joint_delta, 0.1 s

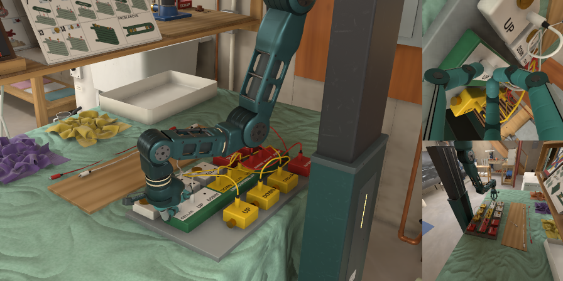R joints -71 13 87 -4 -106 143, 238 239 878, 22 -70 -68, 20 -65 73, 12, tips 0 -23 152, 8 5 149, -8 5 149. Torso joints 765. Base. Camera -465 1075 1549, 53 -74 -42, -81 -59 2

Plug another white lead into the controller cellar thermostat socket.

R500499497500504500501t500500500i483490487m517490487 B500500500
